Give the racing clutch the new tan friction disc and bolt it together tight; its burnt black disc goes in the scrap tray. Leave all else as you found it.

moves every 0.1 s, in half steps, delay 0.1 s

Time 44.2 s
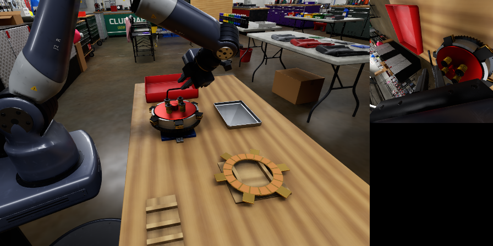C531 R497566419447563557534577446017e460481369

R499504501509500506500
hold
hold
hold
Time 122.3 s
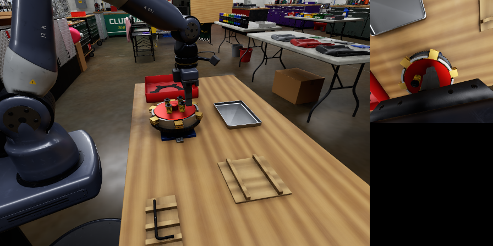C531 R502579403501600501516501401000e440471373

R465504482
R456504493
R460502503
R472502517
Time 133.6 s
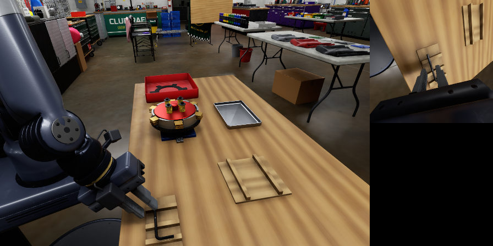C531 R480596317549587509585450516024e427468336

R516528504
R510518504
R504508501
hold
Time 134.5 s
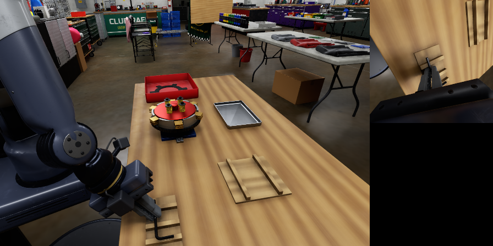C531 R483601318549587509585450515005e434471331

hold
hold
R496480496494488494500
R491458489484474487500
R486440480473458479500
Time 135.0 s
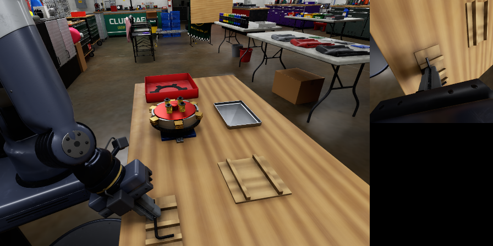C531 R483600318550586509584449519004e432470332

R484430476462442473500
R486430486455432472500
R489436503455428472500
R496456524457424475500
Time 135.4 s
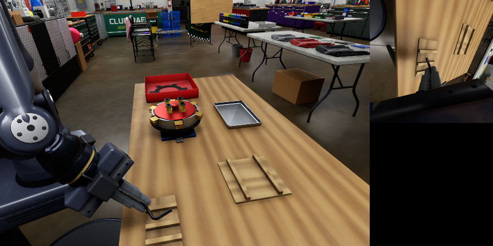C531 R479586314562578510557446562004e419465339

R503476540462420476500
R510492549466416475500
R517502554469410472500
R527504558473408468500
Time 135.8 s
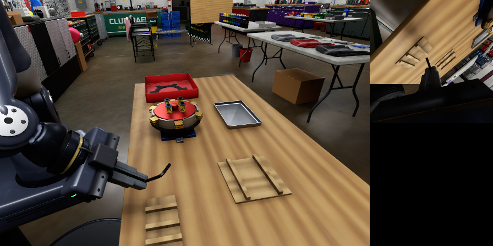C531 R480579321566570528499465593004e417465340

R534502559476410465500
R540500562477410461500
R544496566478410456500
R546490570481414453500
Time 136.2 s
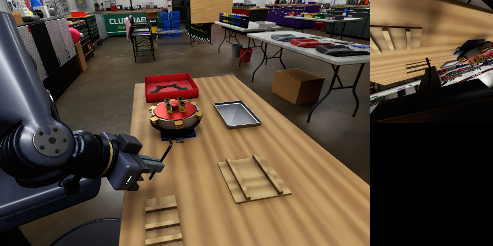C531 R487580335553562558431492572004e429469331

R546488579483414452500
R545484589485414449500
R540480593491416446500
R533476597494416446500
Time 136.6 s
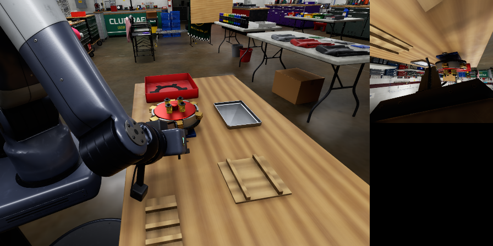C531 R496577352529556578405529514004e442474332

R528474603497416446500
R516472612502414443500
R507472613507416445500
R497470615512416445500
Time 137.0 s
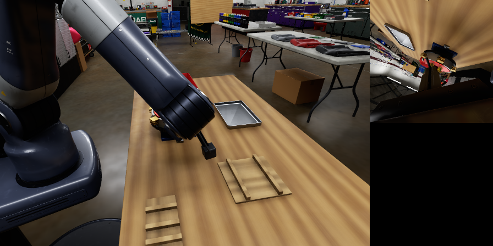C531 R502572374497552586435564459004e453477341

R488470612517418446500
R478470610521416448500
R471474601522422455500
R475490577518442467500
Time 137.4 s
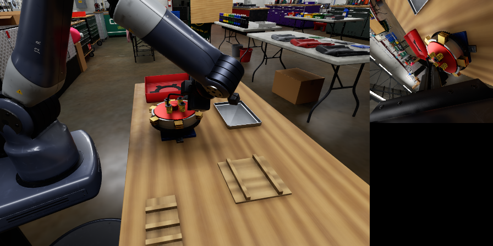C531 R500566399463550578500584446004e459479354

R485508547511468483500
R492510523507486493500
R494504509503494497500
hold
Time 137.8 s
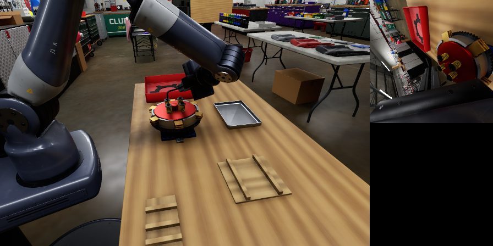C531 R496566411449550570529587459004e462482362

hold
hold
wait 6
R500504500500502500500
R500510503
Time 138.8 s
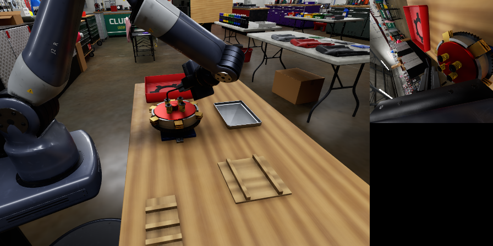C531 R496566411449550570529587459004e462482363

R499512501500502500500
R500510500
R500506500
R499504499
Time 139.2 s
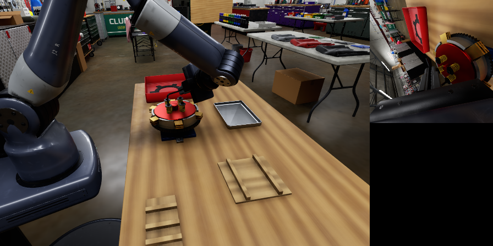C531 R496569412449550570529587459004e463483363

hold
R497502497
R499502499
R499504499499502501500
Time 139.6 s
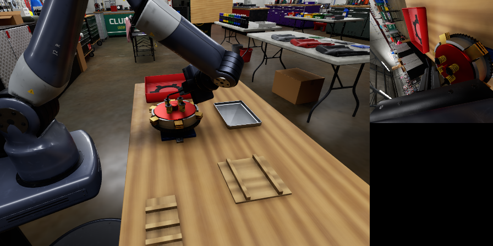C531 R496569412450550571528587459004e464483363

R501504496497510503500
R504504493496516507500
R504504493496514504500
hold
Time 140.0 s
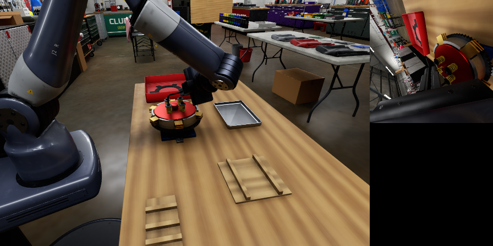C531 R497570411453549573522587455004e463483362

hold
R497502497500500500500
hold
hold
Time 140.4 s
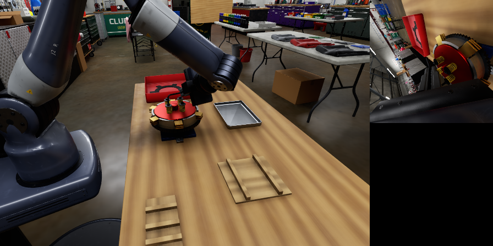C531 R497570411454549574520587455004e463483361

hold
R497502497499500499511
hold
hold
R500498500
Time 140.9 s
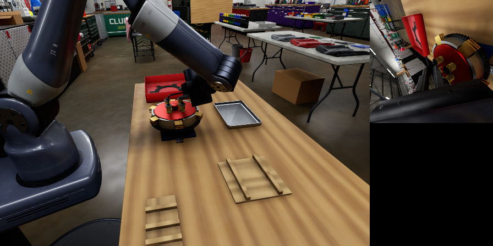C531 R497570411455550574520587455015e463483361

R503492494492500500500
R508480486477502500500
R501474484456508499500
R489478489436516499503
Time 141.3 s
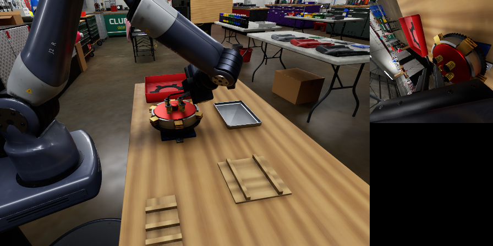C531 R498568409455556570520583447015e461481361

R477486492428522496500
R473494490426528492500
R470498488429532486500
R470500488438532481500
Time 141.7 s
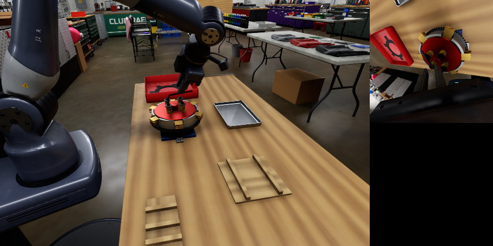C531 R494566407466586538511544411018e444471366

R472502489449530478500
R476500490463526478500
R482500493477518483500
R489500494489510492500
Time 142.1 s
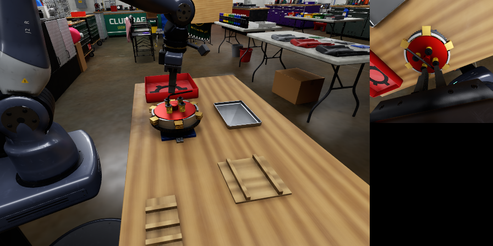C531 R488566404487599507493506400018e430467367

R496500496494504497500
hold
hold
hold
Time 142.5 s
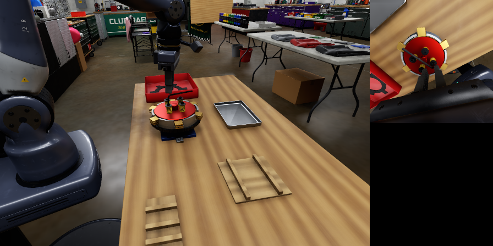C531 R487566404492600501489500401018e428466367

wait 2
R499504499500464500500
R499508499500426500500
R501510499500412497500
R501514499500420497500
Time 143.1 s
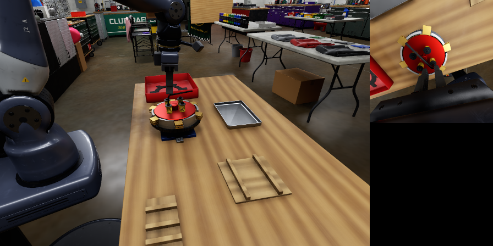C531 R487567404492600499516500401018e428466368

R500524497500450500500
R500532500500482500482
R500522500
R499508499
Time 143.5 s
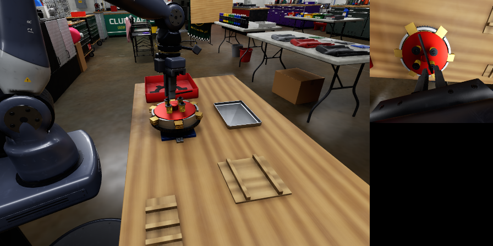C531 R487572404493600496553500415013e430467370

hold
R499500499500506500500
R500502497503526497500
R500504494504548493500
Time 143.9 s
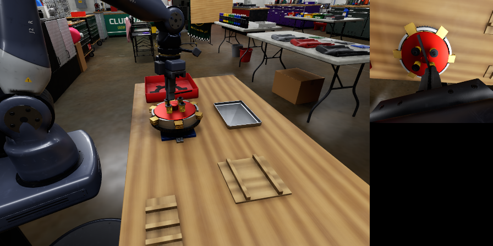C531 R487573404494600496552500414005e431467370

R500504494503556491500
R499504496501550493500
R499504496501534496500
R499504499501518499500
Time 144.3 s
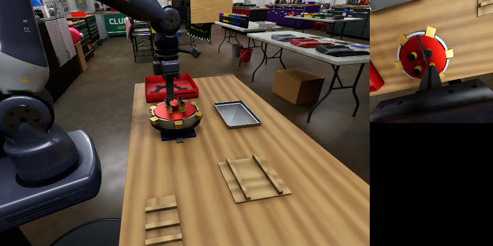C531 R487573403499600500519500402005e428466368

R499504499500508500500
hold
hold
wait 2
R499504496500538500500
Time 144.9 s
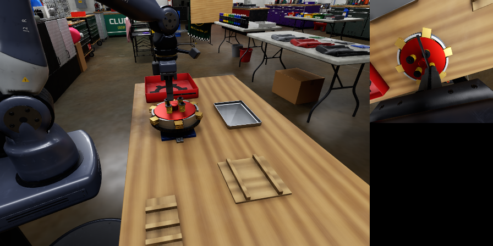C531 R487573403500600500511500401005e427466368

R500504494500574500500
R499504493501586501500
R497504494501582501500
R499502496500538500500
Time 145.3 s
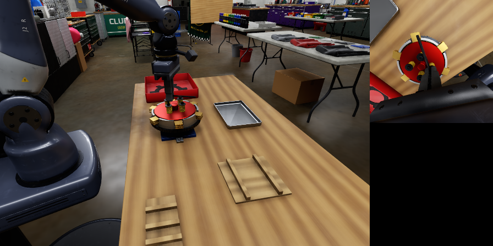C531 R487573402500600500468500405005e427466367

R500500500500496500500
R500494500500486500500
R500488500500488500500
R500488503500460500500
